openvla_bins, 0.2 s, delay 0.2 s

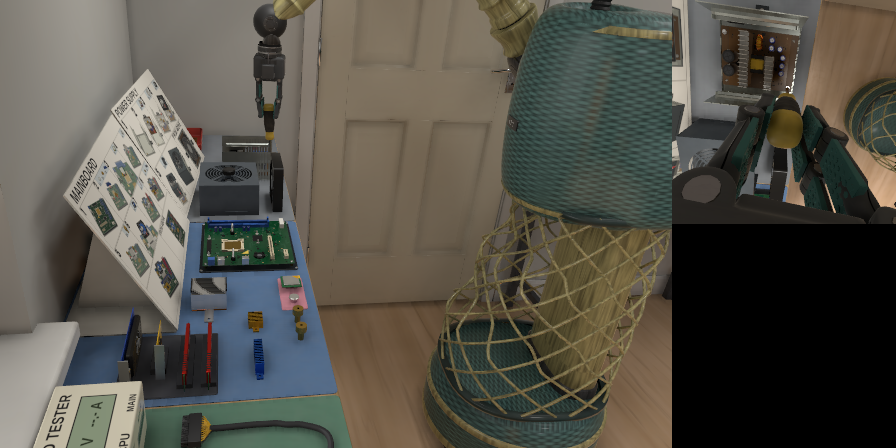R -185 -316 1559, -7 89 45, 100 6 4, 29. Base. Camera 638, 7 -89 -45

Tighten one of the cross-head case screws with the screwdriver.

127 128 129 125 165 147 3 128 128 128
